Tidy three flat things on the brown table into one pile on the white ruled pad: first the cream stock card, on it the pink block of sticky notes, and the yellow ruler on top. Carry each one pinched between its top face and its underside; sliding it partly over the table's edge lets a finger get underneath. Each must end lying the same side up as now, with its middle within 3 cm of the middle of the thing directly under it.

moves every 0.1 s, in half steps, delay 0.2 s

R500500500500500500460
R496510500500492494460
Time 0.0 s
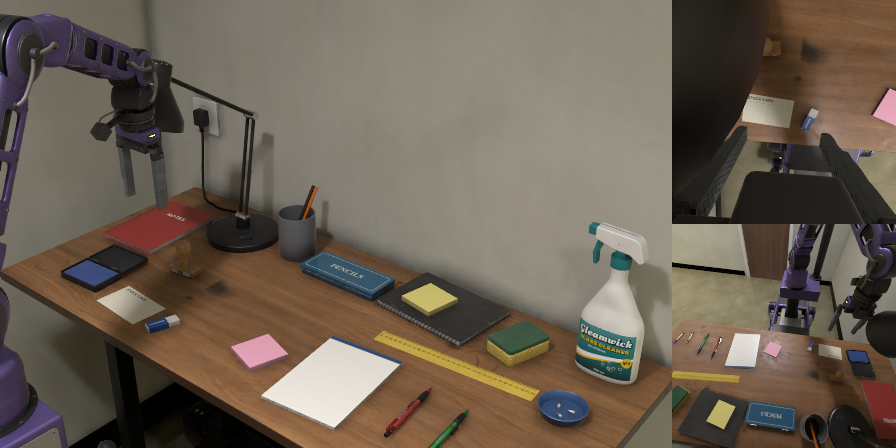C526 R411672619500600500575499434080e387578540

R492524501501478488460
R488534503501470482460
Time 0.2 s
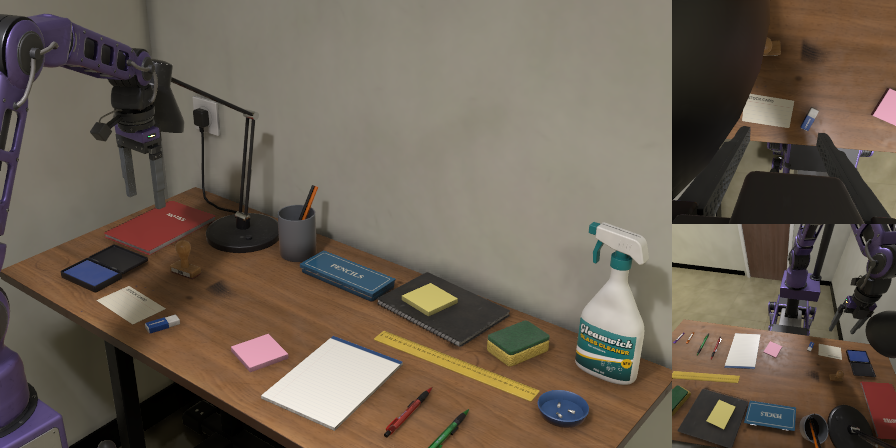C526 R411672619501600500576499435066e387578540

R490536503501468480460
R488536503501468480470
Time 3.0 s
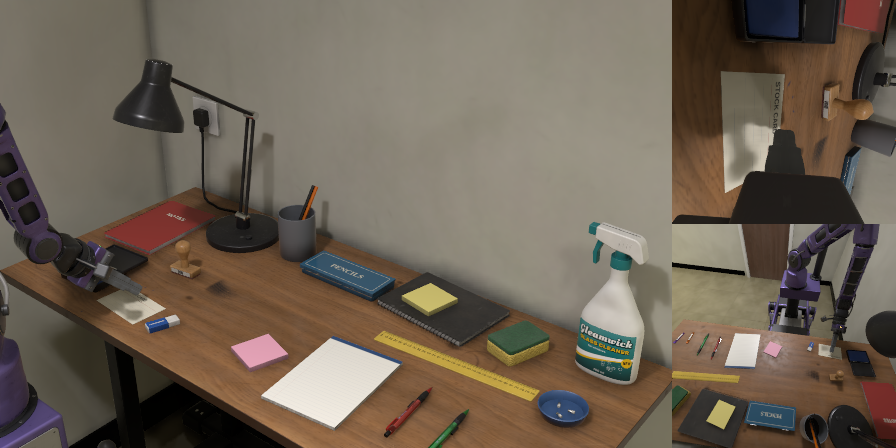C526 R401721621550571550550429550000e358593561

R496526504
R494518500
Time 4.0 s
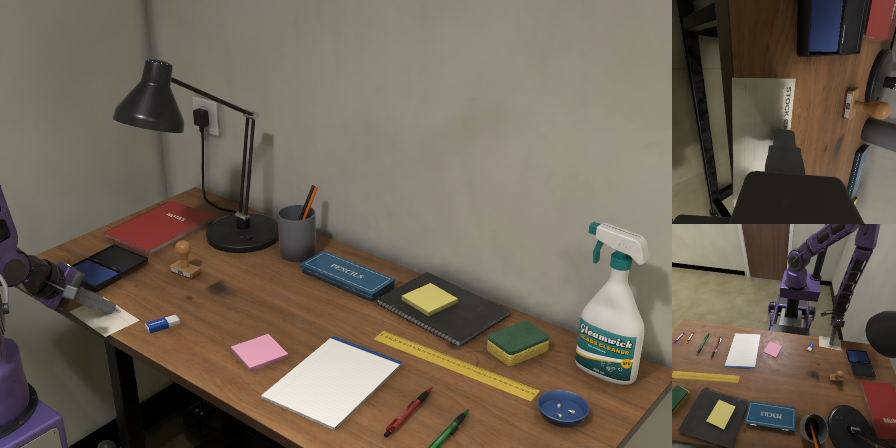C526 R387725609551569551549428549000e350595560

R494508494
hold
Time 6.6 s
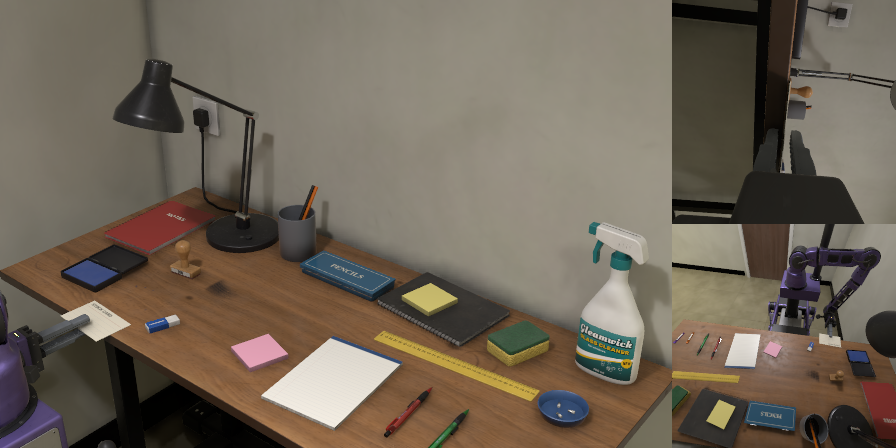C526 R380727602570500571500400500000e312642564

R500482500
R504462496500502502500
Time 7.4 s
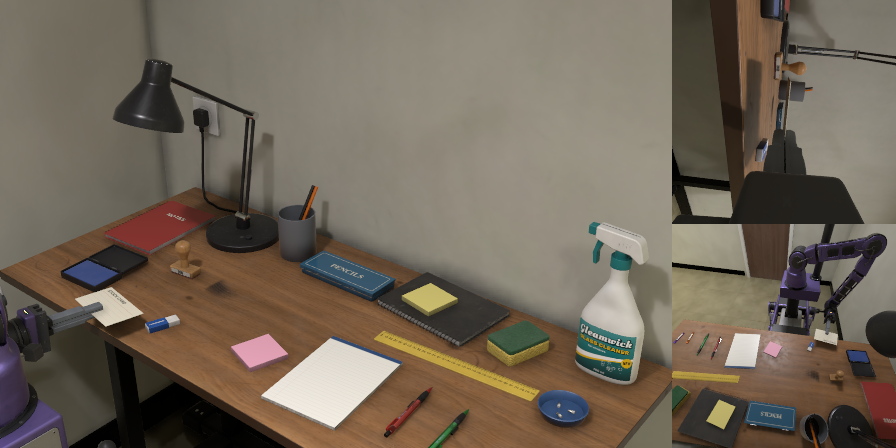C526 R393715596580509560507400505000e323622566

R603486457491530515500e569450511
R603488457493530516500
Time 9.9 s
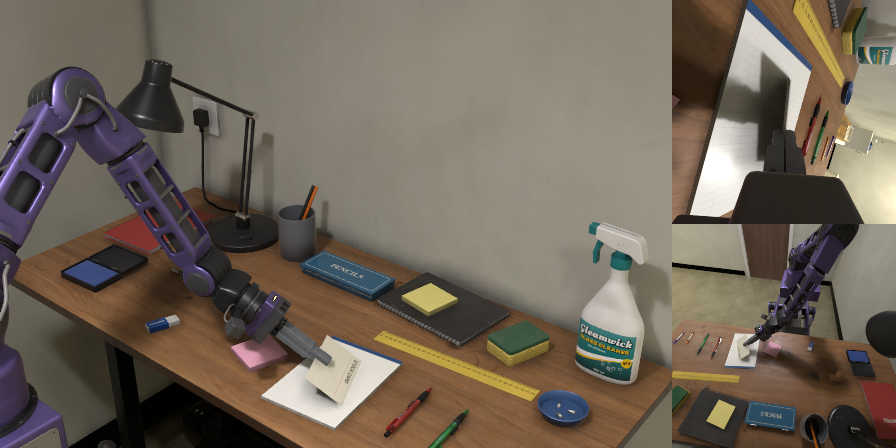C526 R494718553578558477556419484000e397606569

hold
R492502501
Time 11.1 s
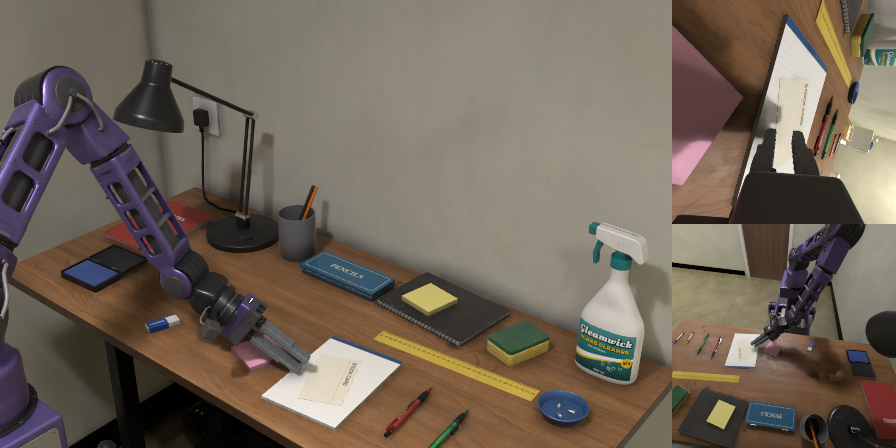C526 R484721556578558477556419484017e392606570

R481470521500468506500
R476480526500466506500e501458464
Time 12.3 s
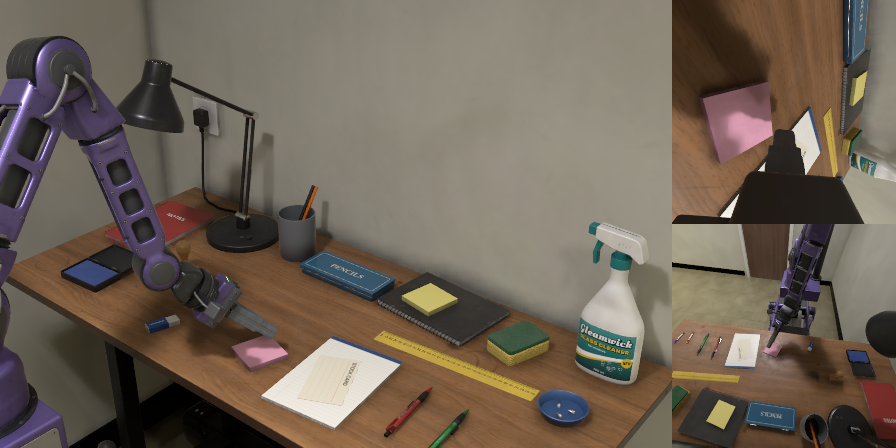C526 R469716575566569529563428529000e401588550

R489520515500484504500e567506457
Re530502478
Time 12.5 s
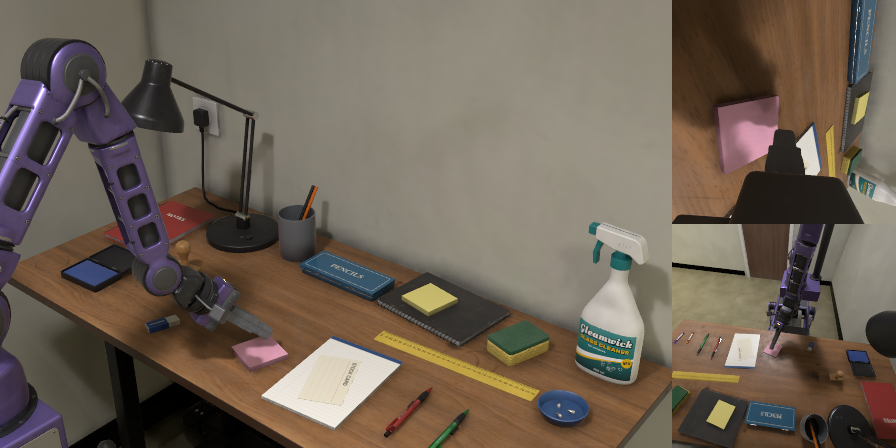C526 R467719578562570535561429535000e409589545

hold
R500500500
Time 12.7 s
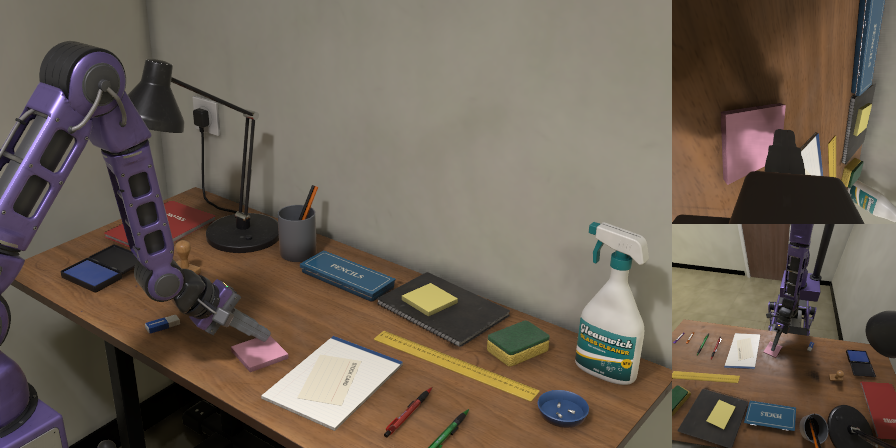C526 R466720578561571537561429536000e413589542

hold
R500508498500498500500e512506495
R500516494e529512490
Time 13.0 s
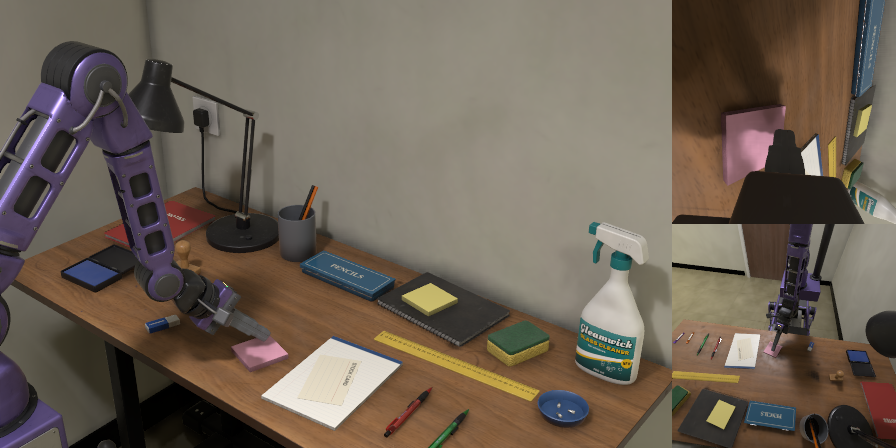C526 R466720578560571537561429536000e413589542

R500520494e531514492
R498516498e522514498
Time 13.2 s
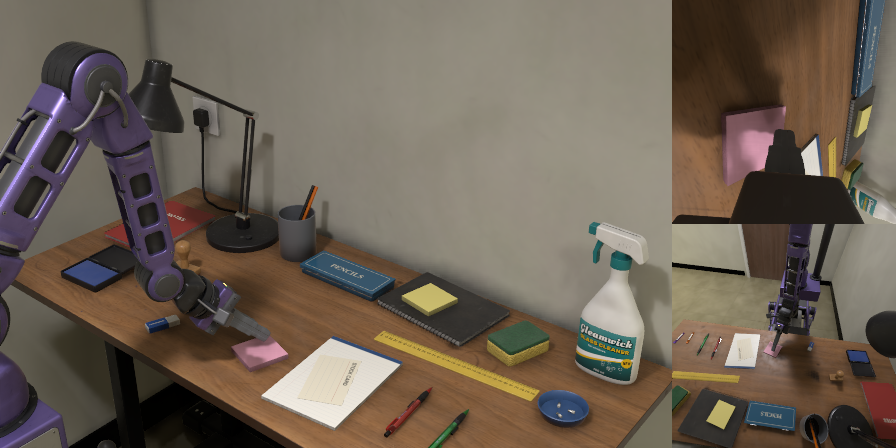C526 R466721578560571537560429537000e416590541

R484510501
R464508501498502502500
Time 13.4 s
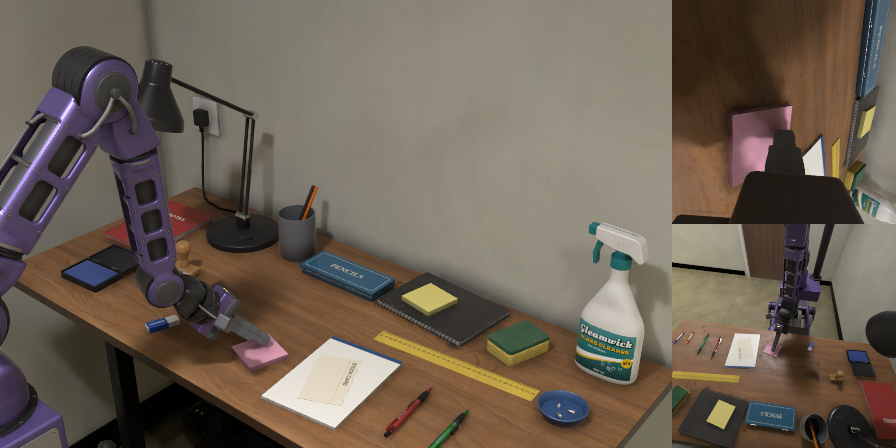C526 R466723578560571537560429537000e418592541

R440508502498506502500
R423508505498508502500
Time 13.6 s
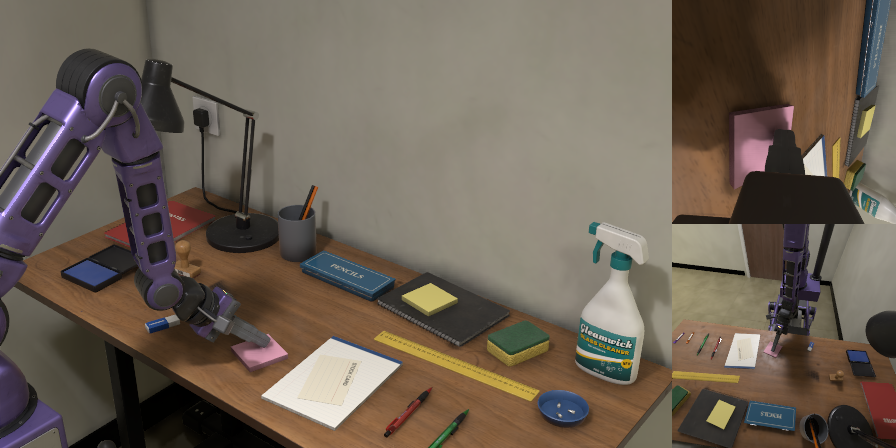C526 R464723578561570537560429536000e417591542

R412508504498508502500
R403508505498508502500
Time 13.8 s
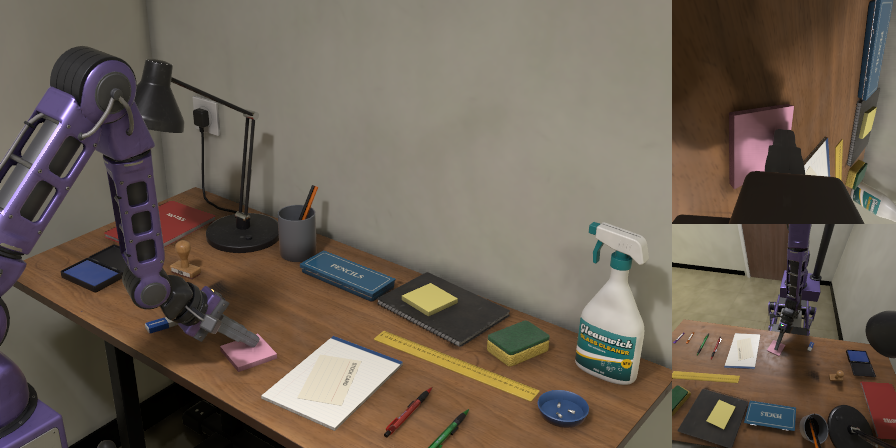C526 R457723578562570536561429535000e413591545

R401508505498510502500
R399508505500510502500
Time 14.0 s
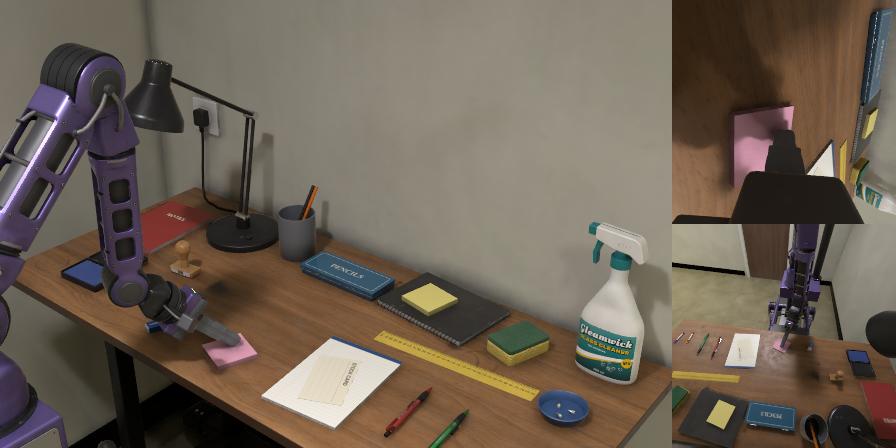C526 R448723579563570534562429533000e408591549

R402508503500510504500
R406508503498510504500
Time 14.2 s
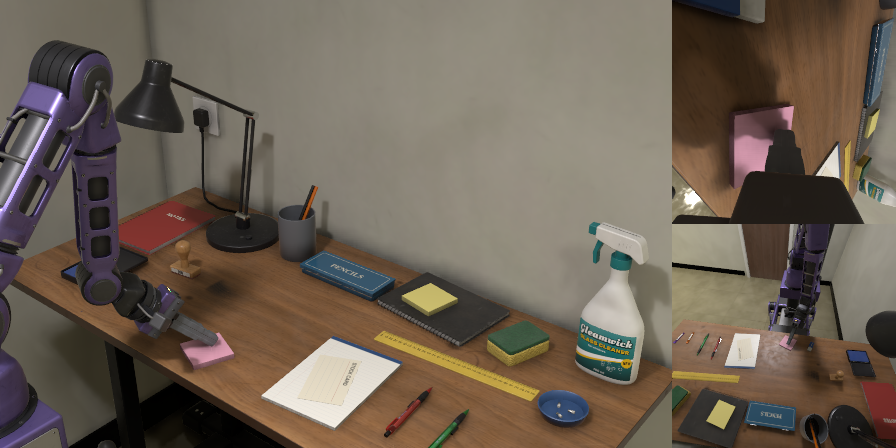C526 R438723580564570531563428531000e402591553

R418508504498508502500e446506528
R432508503498506502500e454506523
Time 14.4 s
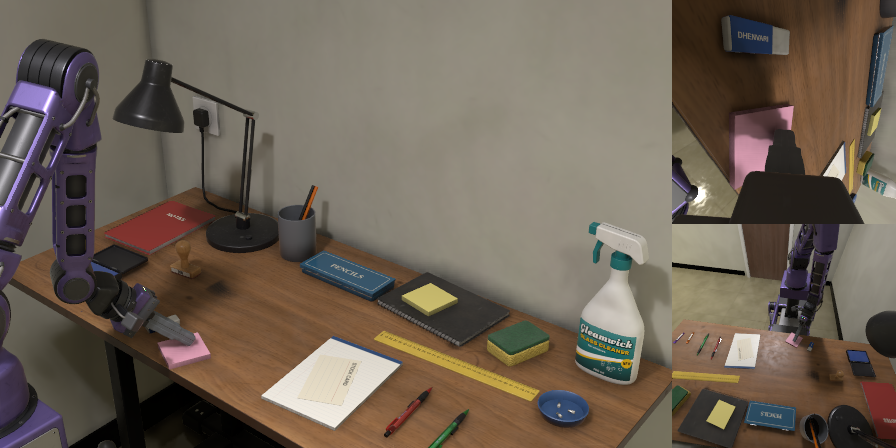C526 R428723580565570529564428528000e396592556

R458508501e475504512
Re492502505
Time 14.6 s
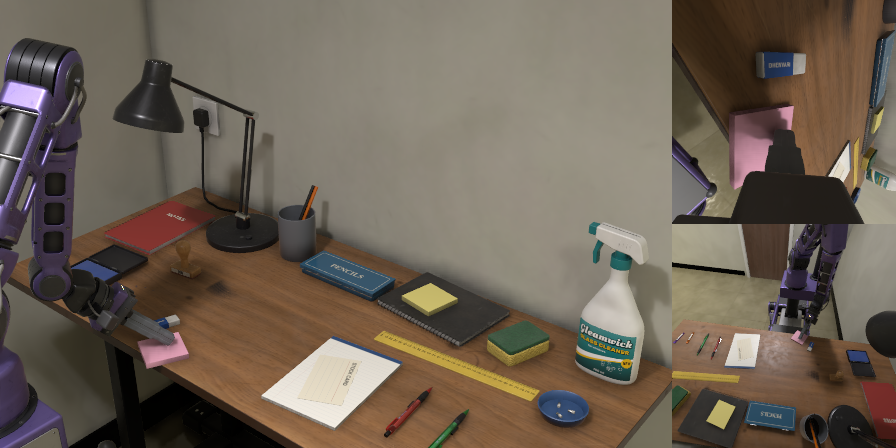C526 R420723581567569527564428526000e391592558

hold
hold
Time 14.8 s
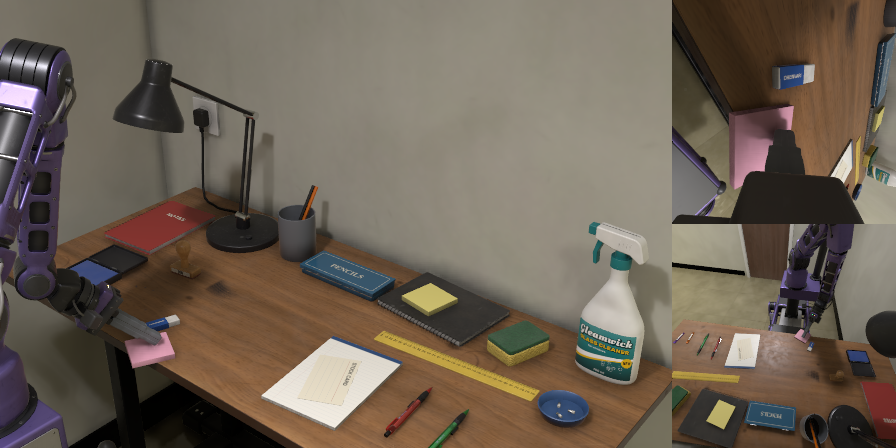C526 R416723581567569526565428526000e390592559

R496496500502500494500
R492484497507500484500
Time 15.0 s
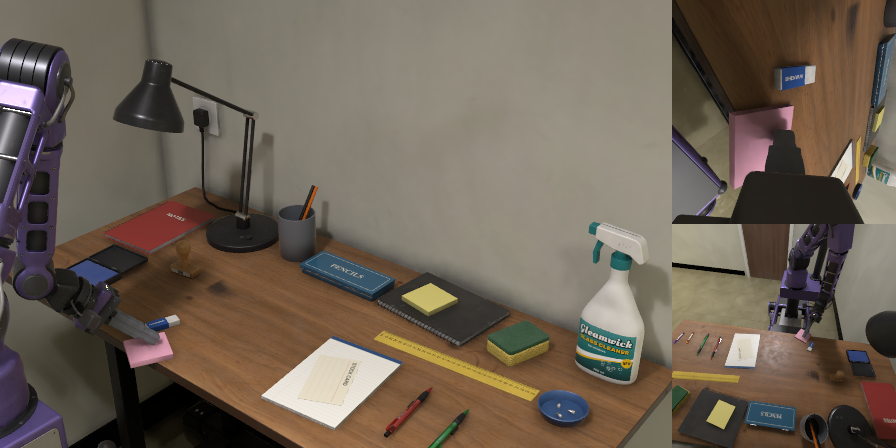C526 R416723581567570526565428526000e390592559

R477482490510502477500
R459488479512504471500
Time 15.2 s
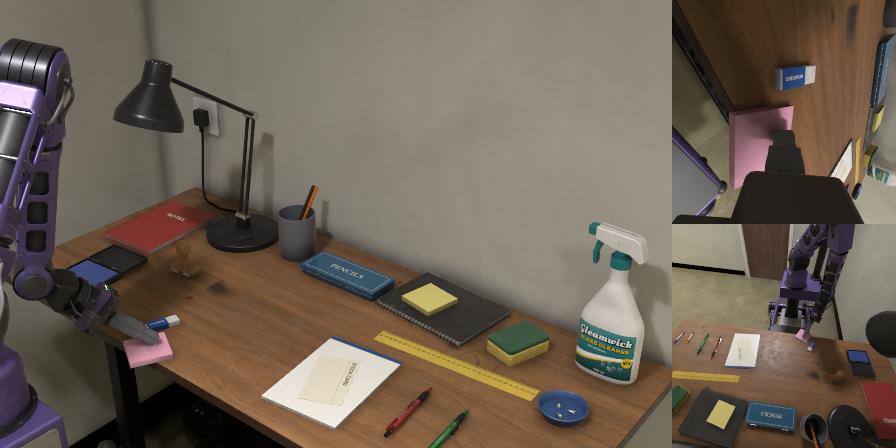C526 R416722581569567527562426525000e387594561

R450492474512502467500
R452494475512500467530
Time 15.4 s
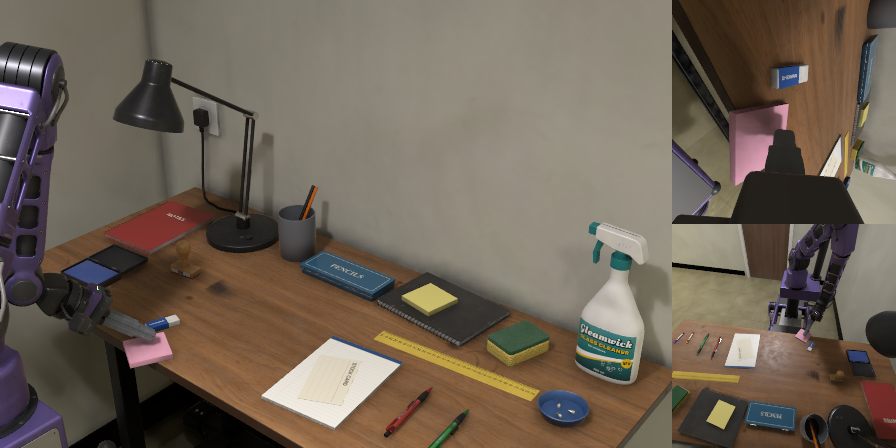C526 R413720579575559529555419521000e381599566

R459500479512500467500
R469508484512500467500
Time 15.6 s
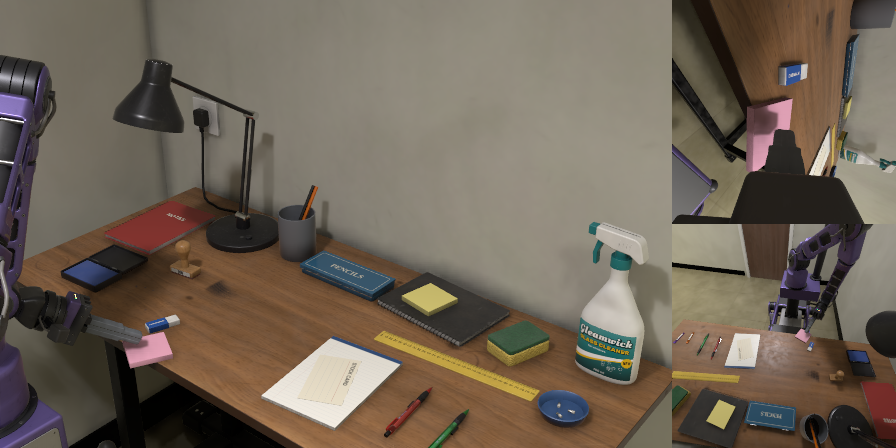C526 R407719577582548531545412517000e372607573

R481518491512500467500
R492524495512498469500
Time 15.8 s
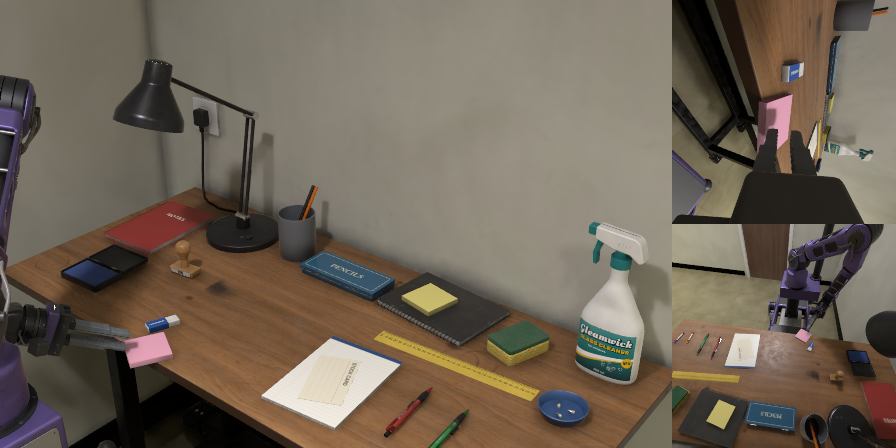C526 R403720575587536533533407513028e363617579

R504524500512498469500e431602517
R514522507512498469500e431592507
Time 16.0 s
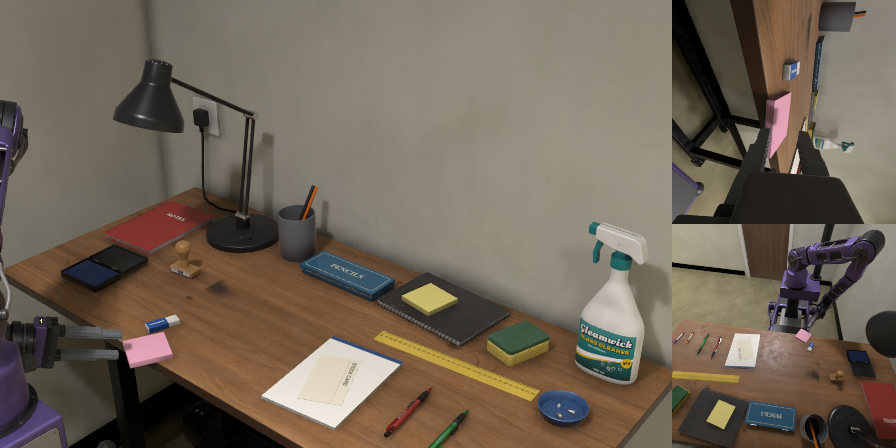C526 R401722574591523535522403509030e357629582

R529514514510498477500e462566503
R539506515507500486500
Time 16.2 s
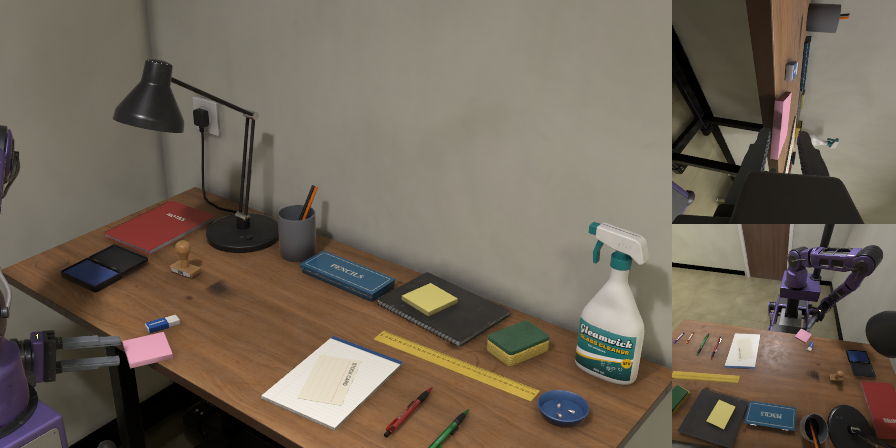C526 R402724574593510536510401504030e349639583

R527502510
R510500505500500498500
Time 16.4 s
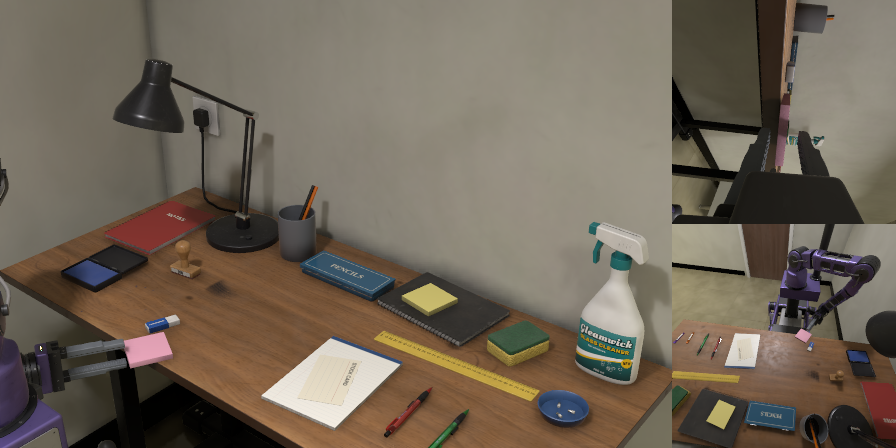C526 R406726575593502537502400501030e348643584

hold
hold
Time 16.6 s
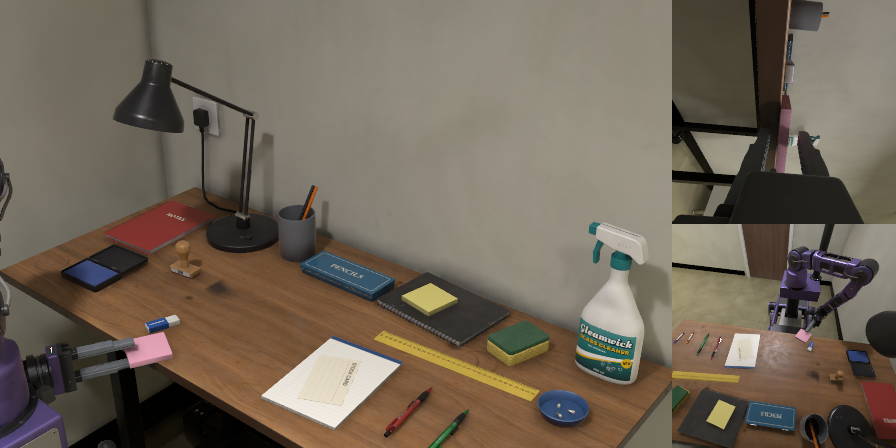C526 R408726576593500537500400500030e349644584

R500502500500500502493
R500504500500500502477
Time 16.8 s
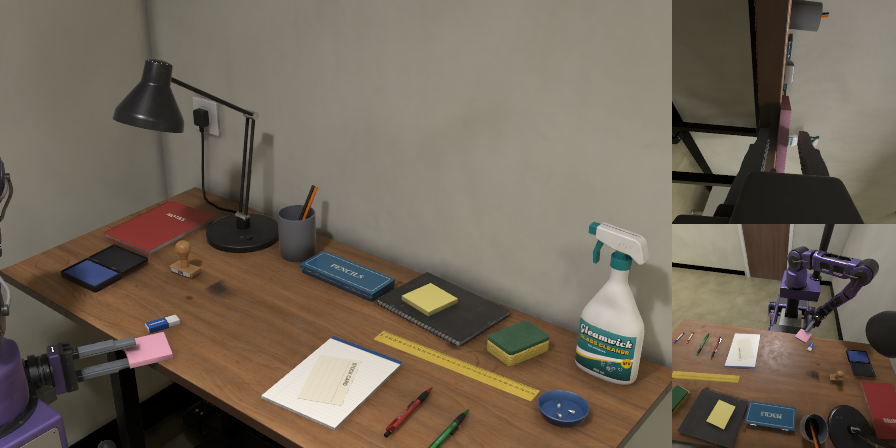C526 R408726576593500537500400500030e349644584

R500502500500500500500
hold
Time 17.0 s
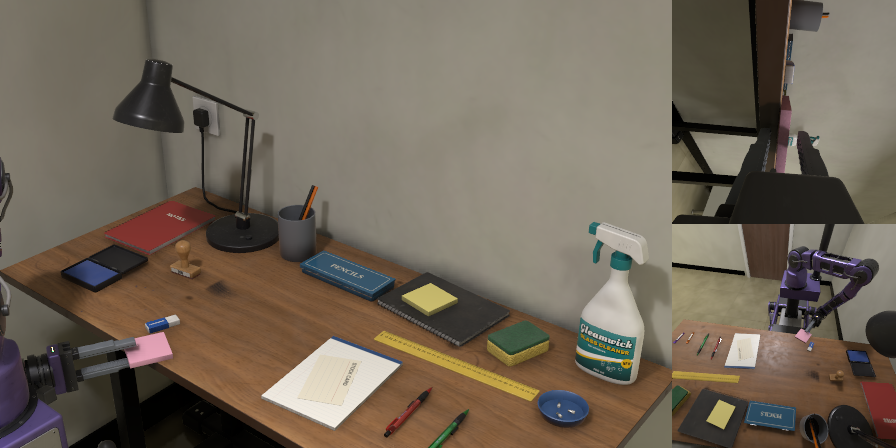C526 R408726576593500537500400500016e349643584

hold
R500498500500500500497
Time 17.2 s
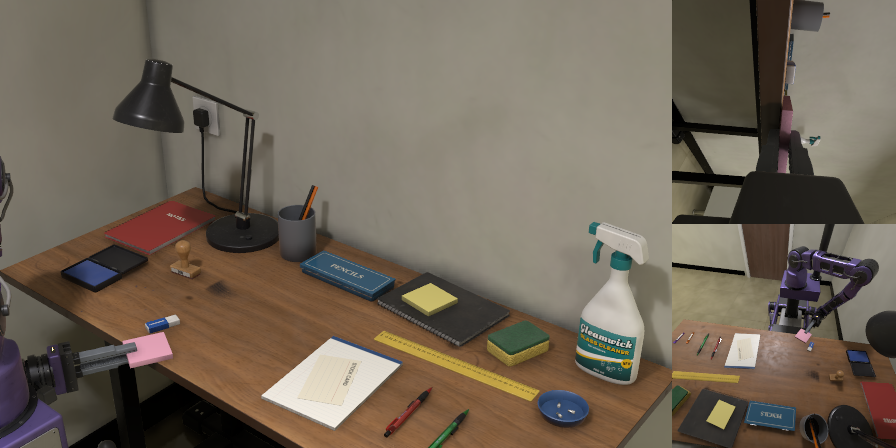C526 R408726576593500537500400500009e349644584

R498482498
R502462496500502502500
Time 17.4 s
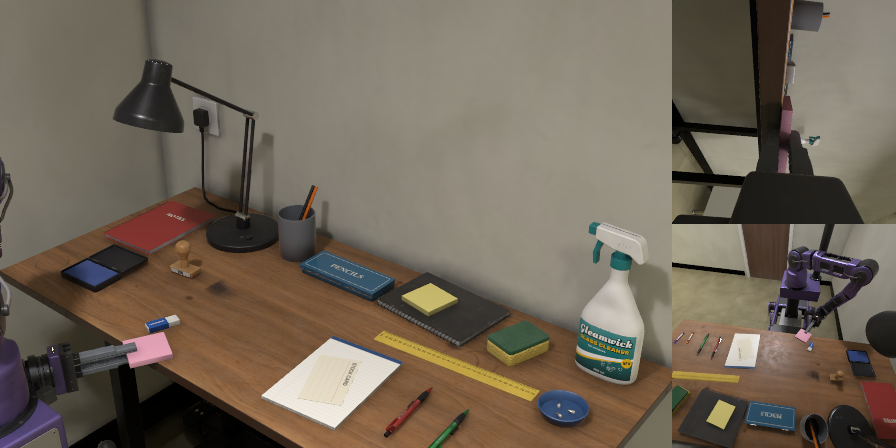C526 R408726576593500537500400500009e349644584

R524448494497508508500
R551446490493514516500
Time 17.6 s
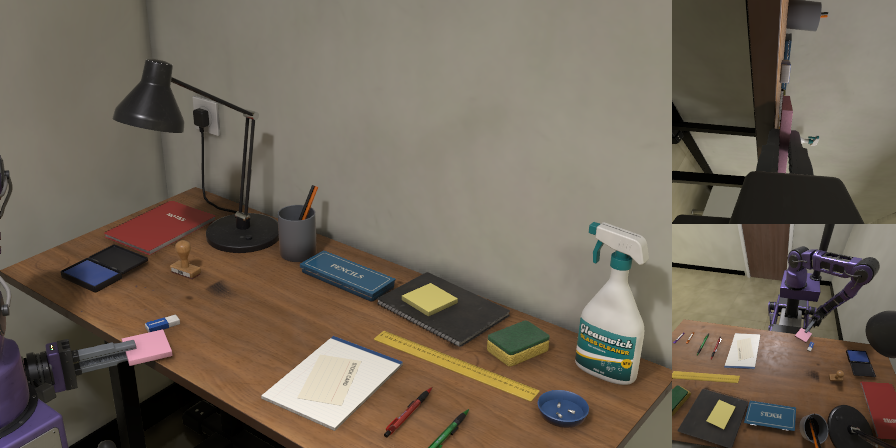C526 R408722576593501537501400500009e349639583

R573450483492518524500
R588458478492522526500
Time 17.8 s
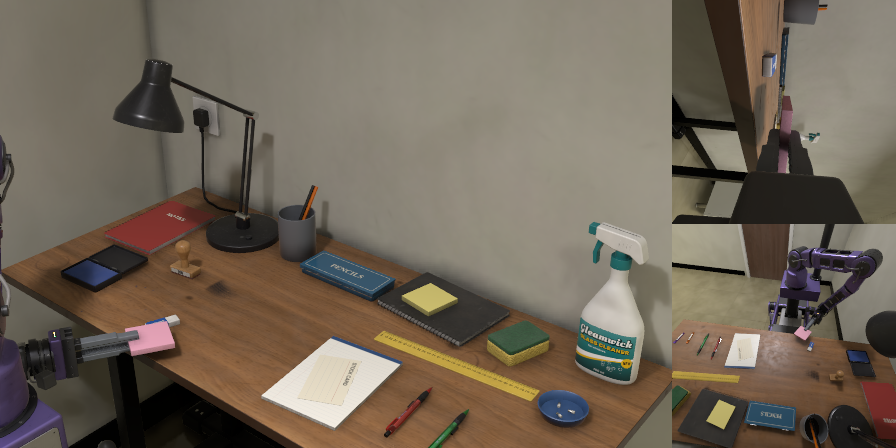C526 R413716575595507532507400502009e355628582

R596468475494524526500
R598476475494522528500
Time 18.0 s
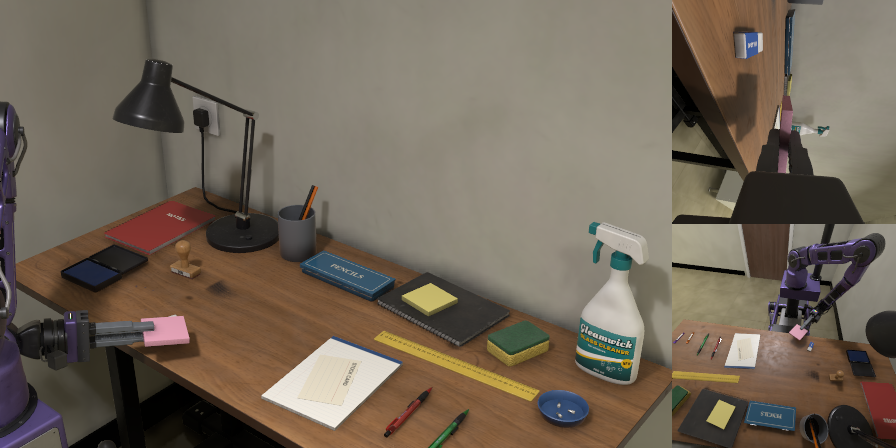C526 R423711573596517524517401504009e365615578

R598482475496522528500
R600484475498522526500
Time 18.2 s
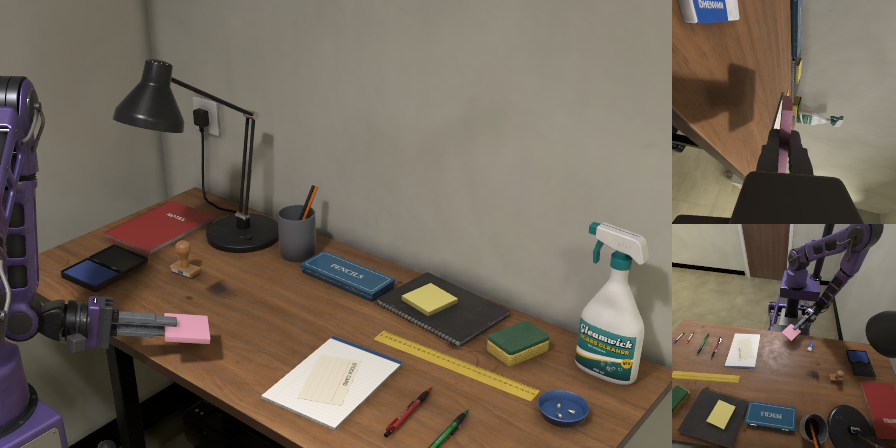C526 R433709570595527515527404504009e375604571

R600490477498522526500
R602492475498520528500
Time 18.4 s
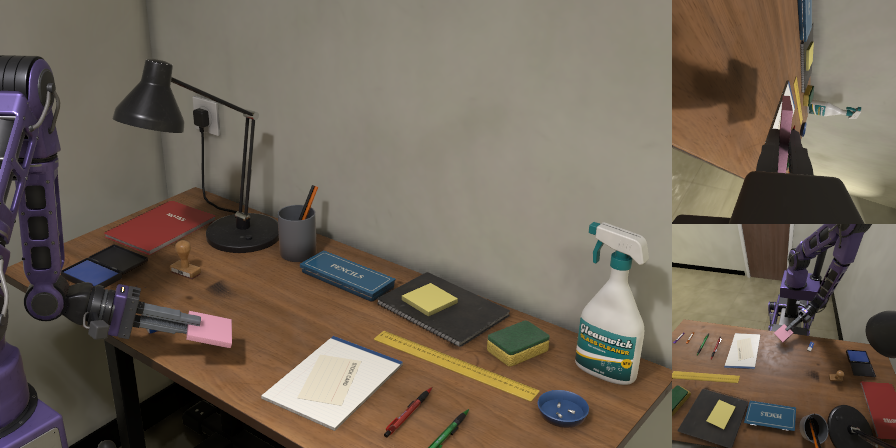C526 R441708568593534509534406503009e380600568

R600496477500520528500
R600500475502520526500
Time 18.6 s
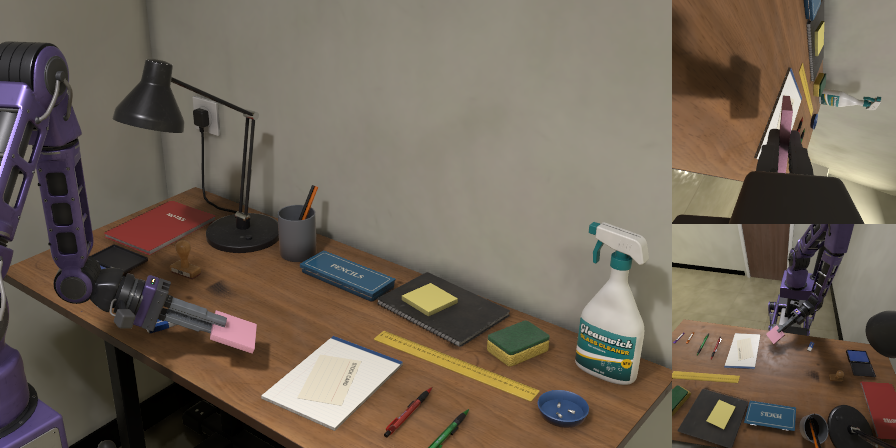C526 R452707565590544501544410501009e388592560

R598504477502520526500
R596508475504520526500
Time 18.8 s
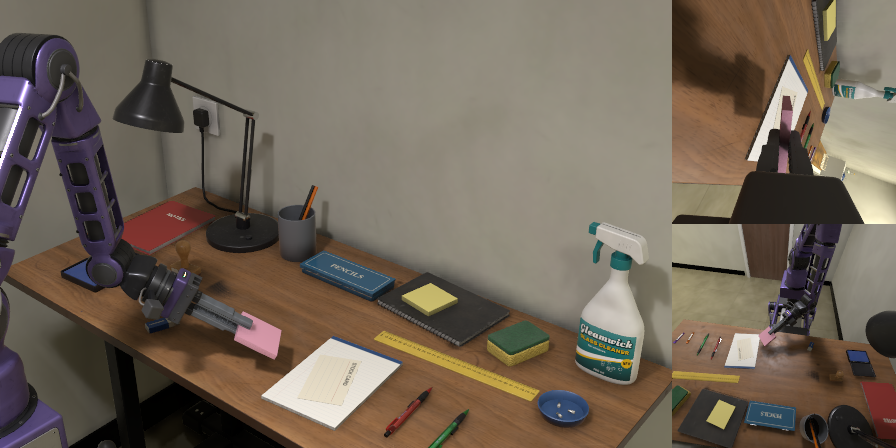C526 R466706561583555493555416496009e397586549

R592512476504520524500
R588518478504518522500
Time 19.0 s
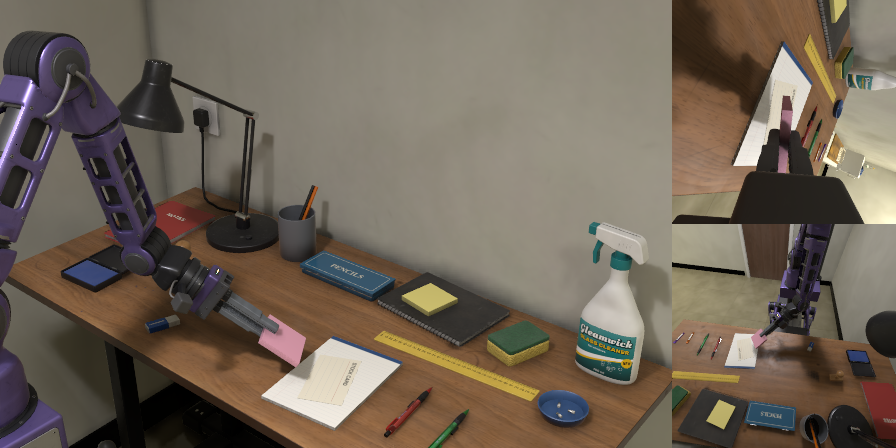C526 R477707558577563488562422490009e402586545

R573520481505514518500
R557520484503512514500
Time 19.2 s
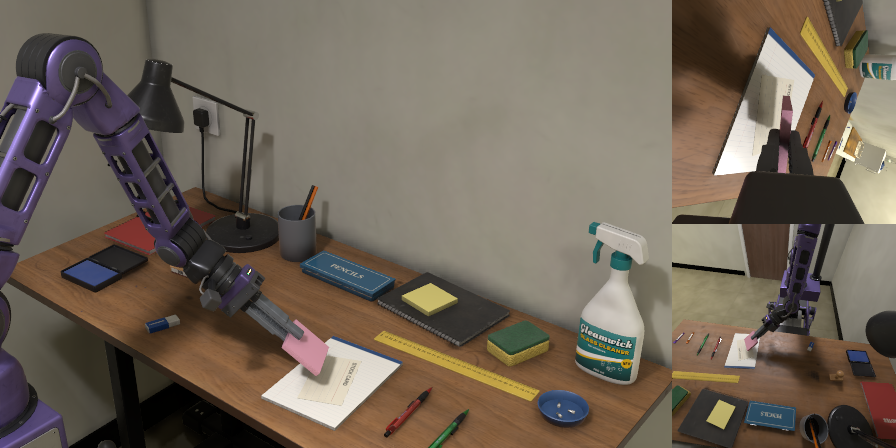C526 R486709556570570483568428484009e407587544

R537522489
R524522494502502502500
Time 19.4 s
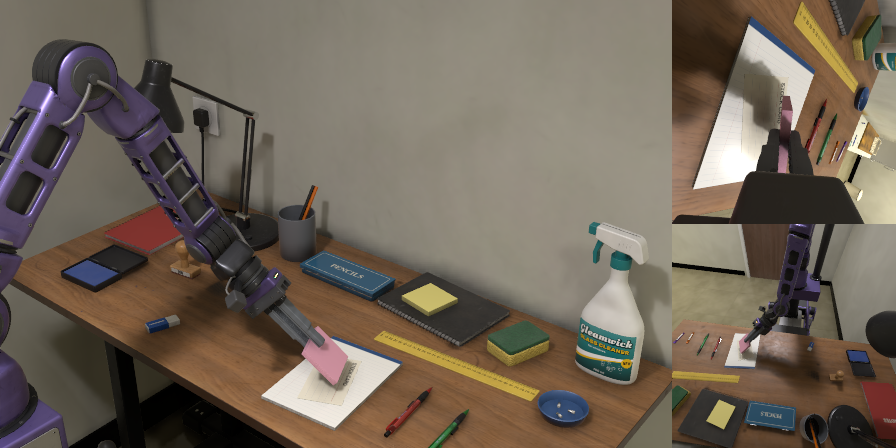C526 R493711554565574481571432480009e412589543

R512514495
hold
